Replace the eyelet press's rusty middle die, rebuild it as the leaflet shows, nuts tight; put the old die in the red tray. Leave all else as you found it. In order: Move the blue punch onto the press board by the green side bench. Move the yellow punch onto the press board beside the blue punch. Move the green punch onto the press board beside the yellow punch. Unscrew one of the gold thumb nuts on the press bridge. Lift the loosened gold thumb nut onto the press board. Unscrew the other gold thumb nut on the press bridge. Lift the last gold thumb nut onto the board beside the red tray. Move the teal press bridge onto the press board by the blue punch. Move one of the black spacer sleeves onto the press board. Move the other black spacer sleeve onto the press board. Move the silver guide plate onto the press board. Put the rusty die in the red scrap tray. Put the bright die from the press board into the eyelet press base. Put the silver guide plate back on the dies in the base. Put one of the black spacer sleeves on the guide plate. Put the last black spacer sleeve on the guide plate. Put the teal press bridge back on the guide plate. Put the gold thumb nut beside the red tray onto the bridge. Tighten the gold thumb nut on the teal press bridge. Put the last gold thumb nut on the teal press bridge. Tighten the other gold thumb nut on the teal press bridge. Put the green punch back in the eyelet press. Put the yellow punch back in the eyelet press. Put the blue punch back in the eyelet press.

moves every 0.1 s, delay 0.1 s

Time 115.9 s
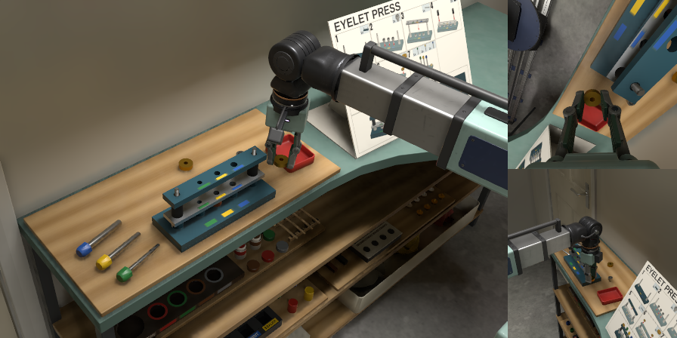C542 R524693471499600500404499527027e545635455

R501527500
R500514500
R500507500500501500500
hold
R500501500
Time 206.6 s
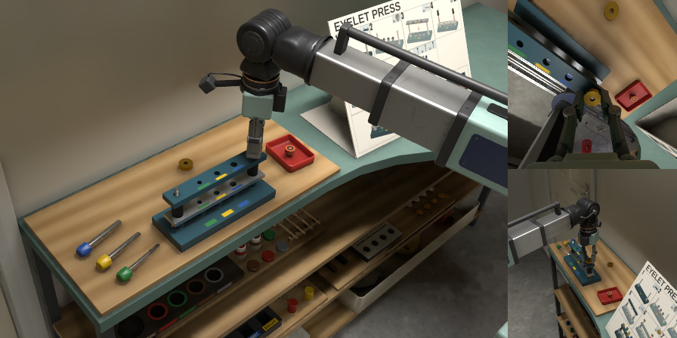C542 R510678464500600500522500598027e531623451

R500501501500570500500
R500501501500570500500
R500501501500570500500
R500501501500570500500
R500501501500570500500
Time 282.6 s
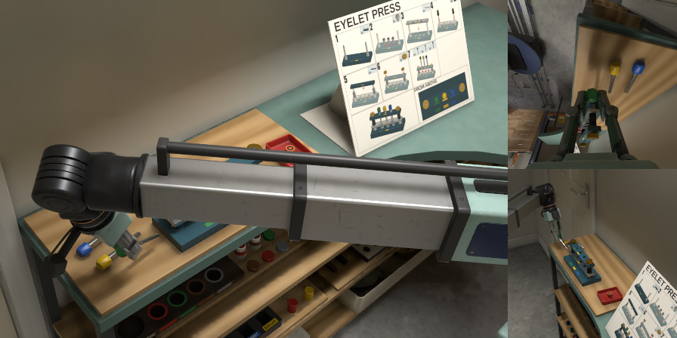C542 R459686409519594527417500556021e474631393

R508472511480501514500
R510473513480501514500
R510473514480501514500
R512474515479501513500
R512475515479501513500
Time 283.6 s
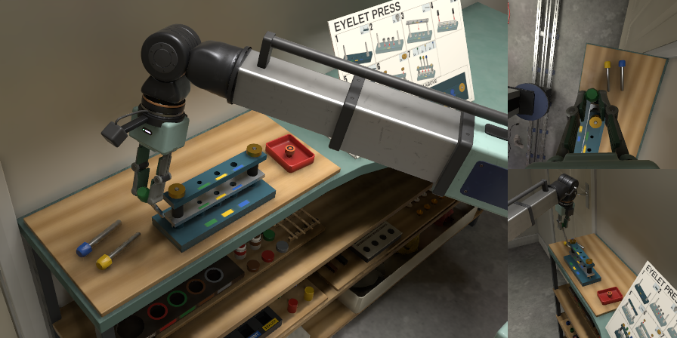C542 R467666420481595474419500559021e502615426

R515480519479501514500
R515481520481501513500
R515482520483501512500
R518483524487501509500
R524482532
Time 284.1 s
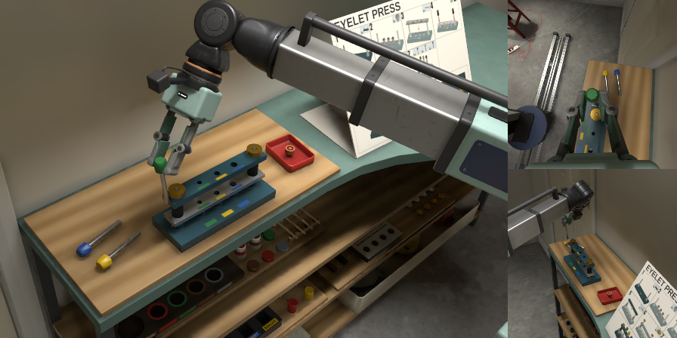C542 R474658428463579451420500560021e517616444

R529487539
R531497541
R526509535
R518517523
R509518512500500500500
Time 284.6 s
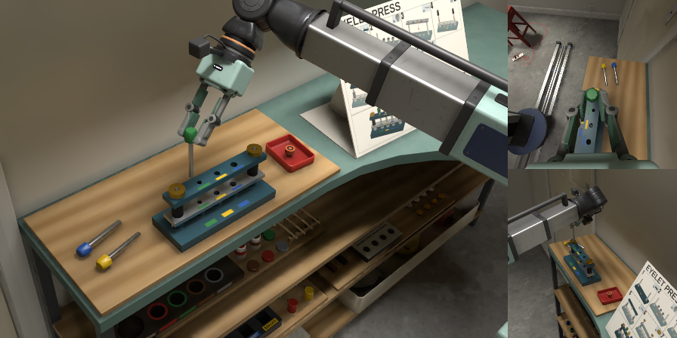C542 R485654442459573446420500561021e529616458

R504512505
hold
hold
hold
hold
hold
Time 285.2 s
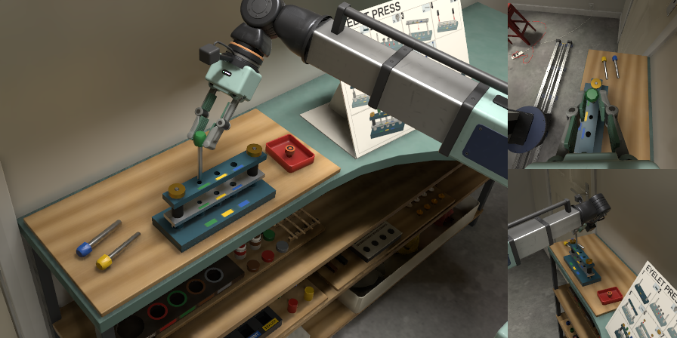C542 R487659445459573446420500561021e531620461

R500500500
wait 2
R500503500
R500505501499500501500
R500507501
R500509500
R500515500
R500522500
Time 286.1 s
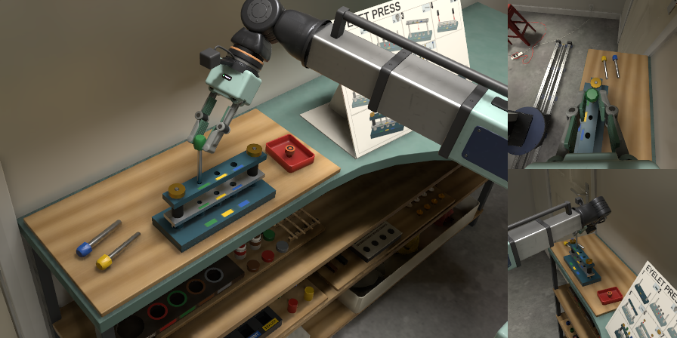C542 R487662445458573445420500561021e531622461

R500529500
R500532500
R500530500
R500525500
R500519500
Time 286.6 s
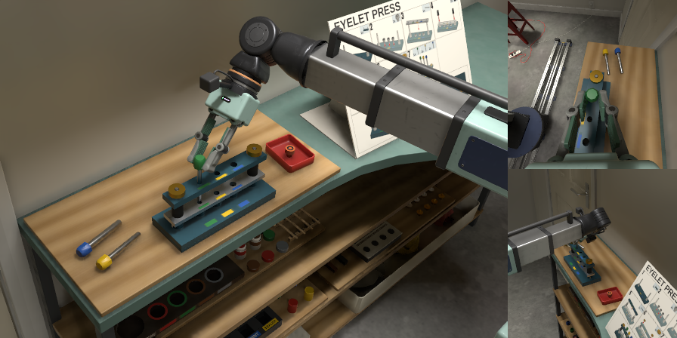C542 R487673445458572445420500560021e531631461

R500514500
R500509500
hold
hold
hold
R500501500500500500511
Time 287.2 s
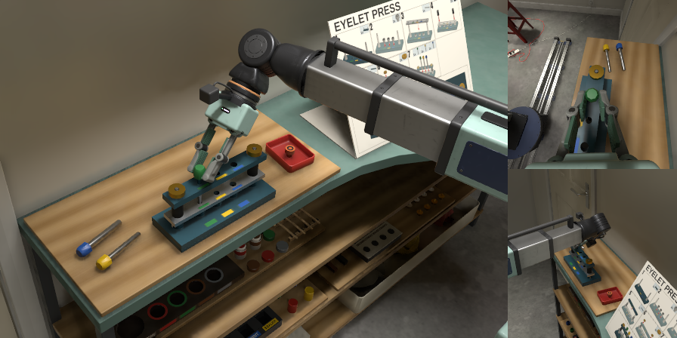C542 R487678445458573445420500561021e531636461

hold
hold
hold
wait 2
R500495500
R500486500
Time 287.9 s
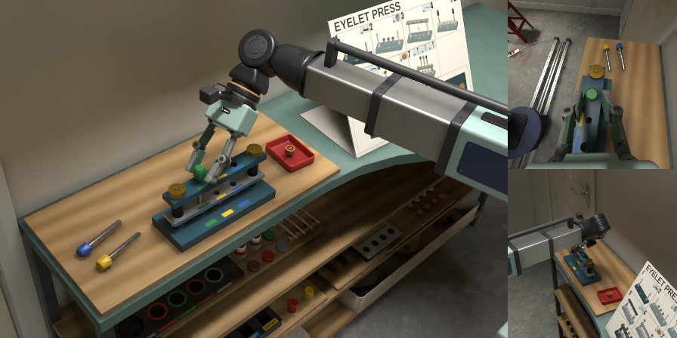C542 R487678445458573445420500561032e531636461

R500478500501500499500
R500472499503500498500
R495474495506499496500
R488478490511499492500
R481486484515499489500
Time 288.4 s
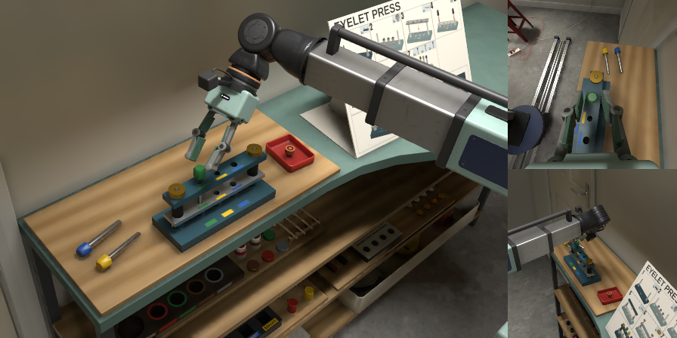C542 R487670444460575447420500560032e530628460

R476493480518499487500
R474499477520499487500
R473503476521499486500
R472506476521499486500
R472508477521499486500
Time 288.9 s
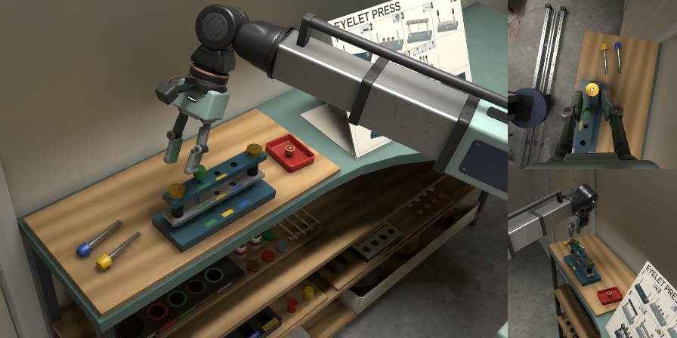C542 R478667437476591467419500559032e514618444

R472510477521499486500
R473511477521499486500
R473513477521499487500
R474514477522498487500
R474515478522498486500
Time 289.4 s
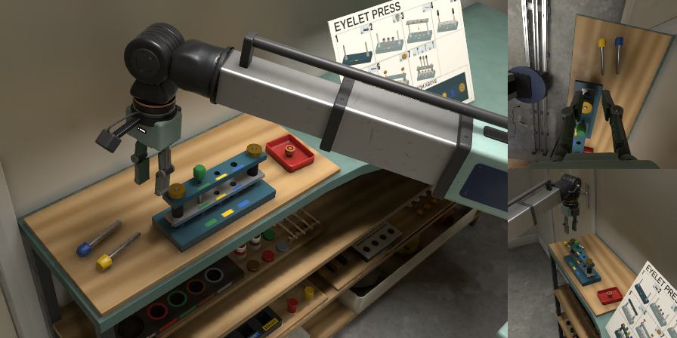C542 R466671428496600495418500558032e492617424

R475516478522499486500
R475518479521499486500
R476519479521499487500
R477522480521499487500
R479524481522499487500
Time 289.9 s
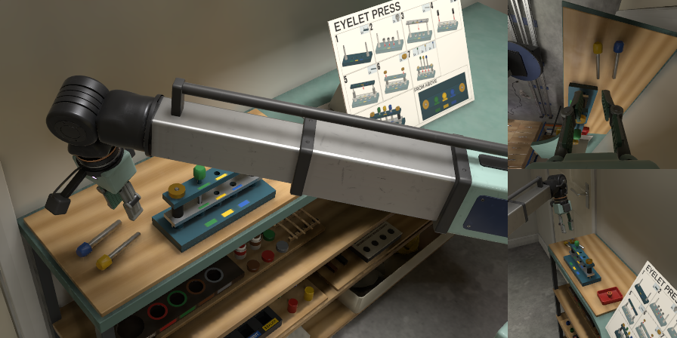C542 R456678420517596524417500556032e471625402

R481526484521498487500
R484528487521498487500
R488527490518499489500
R493523494514499492500
R497516497510500495500
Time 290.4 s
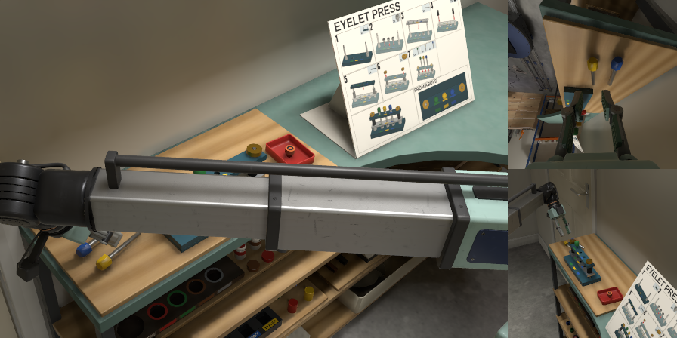C542 R448688414533580550416500555032e454642384

R499508499505500497500
hold
hold
hold
hold
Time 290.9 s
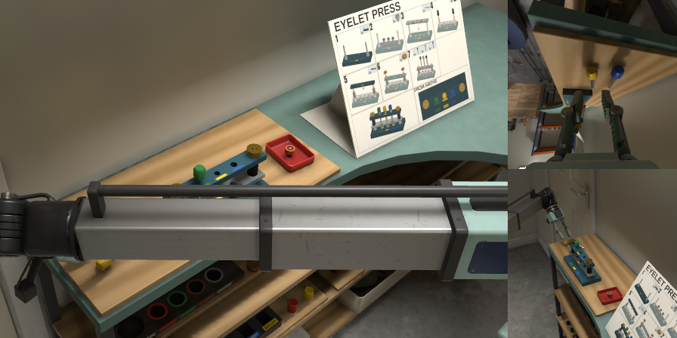C542 R447692413537574557416500555032e451649380

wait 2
R500505500
R500511501
R500520501
R500525501
R500525501
R500521500
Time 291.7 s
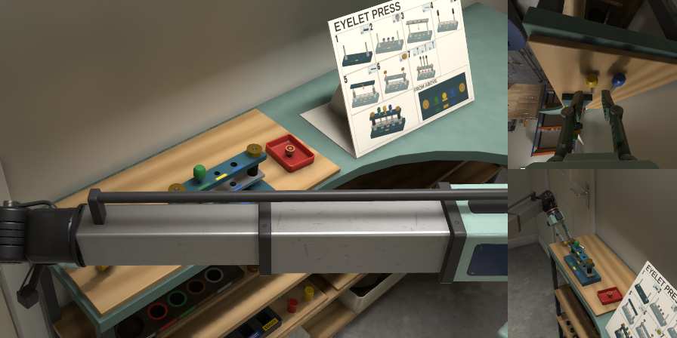C542 R447697413537574557416500555032e451653380

R500513500
hold
hold
hold
hold
